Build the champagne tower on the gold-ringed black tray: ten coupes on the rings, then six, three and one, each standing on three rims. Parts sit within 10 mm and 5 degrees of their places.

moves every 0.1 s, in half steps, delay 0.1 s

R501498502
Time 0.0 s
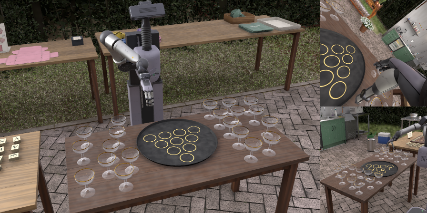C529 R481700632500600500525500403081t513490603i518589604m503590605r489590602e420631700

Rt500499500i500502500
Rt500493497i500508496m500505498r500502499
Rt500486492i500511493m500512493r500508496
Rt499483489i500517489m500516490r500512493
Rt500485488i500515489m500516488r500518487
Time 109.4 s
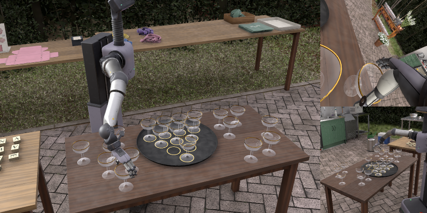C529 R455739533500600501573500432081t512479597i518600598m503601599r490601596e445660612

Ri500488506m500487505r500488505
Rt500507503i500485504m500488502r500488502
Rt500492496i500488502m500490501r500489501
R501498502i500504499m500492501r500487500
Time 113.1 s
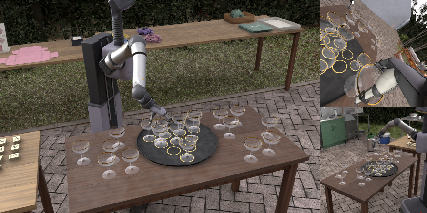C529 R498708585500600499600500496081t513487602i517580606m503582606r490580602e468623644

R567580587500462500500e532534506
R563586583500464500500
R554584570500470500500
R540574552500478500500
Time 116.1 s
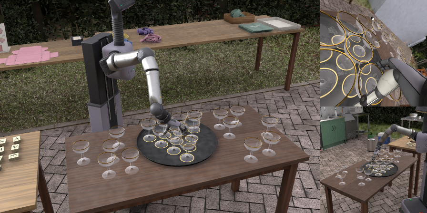C529 R513738604498600499597502525081t513476595i518597601m503596601r490597598e478639643

R498492501t500503502i500500498
R493466498500502500500i500499500r500501500
R481442492500504500500
R455438477499510498500
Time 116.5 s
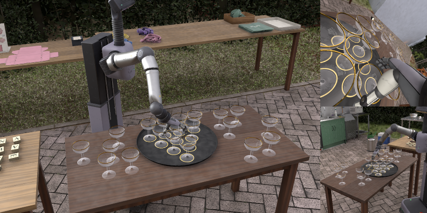C529 R512734603498600499597502525081t513479597i518600597m503600599r490601596e477636644

R424452460500518497500
R396472444500524497500
R379488434502528499500
R372494429502532499500
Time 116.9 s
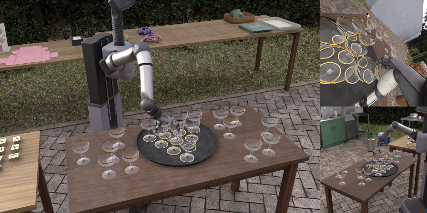C529 R498728595499600499599501513081t513479597i518600597m503600599r490601596e471631640

R370498429500532497500
R370498429499534498500
R367498428500534500500
R368498427500534500500e439508446
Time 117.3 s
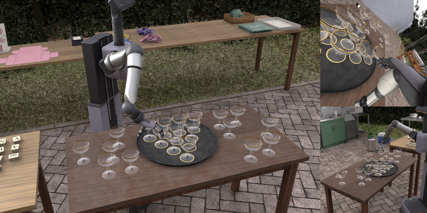C529 R477728583501600500600499494081t513479597i518600597m503600599r490601596e462631631

R368498427500532500500e436514446
R370498429500532500500e435518449
R370498429498532501500e435522451
R370498429498532501500
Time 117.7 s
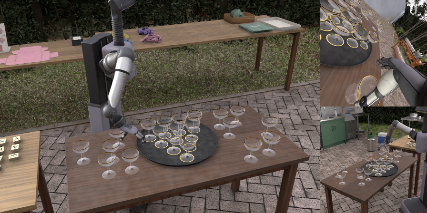C529 R458728572501600500598499478081t513479597i518600597m503600599r490601596e454632625

R371498430498530501500
R378500433501526502500
R392498442500522500500
R427498460500516500500
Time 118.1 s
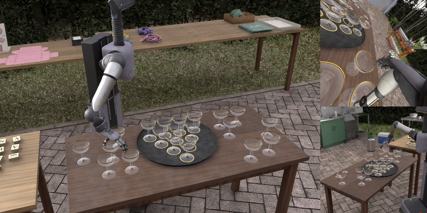C529 R435728559500600500592500462081t513479597i518600597m503600599r490601596e441639616

hold
hold
hold
hold
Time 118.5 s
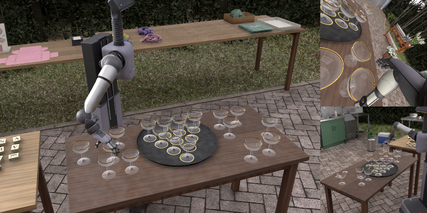C529 R431728557501600500591499458081t513479597i518600597m503600599r490601596e439640614

hold
hold
R500498500
hold
R500500500
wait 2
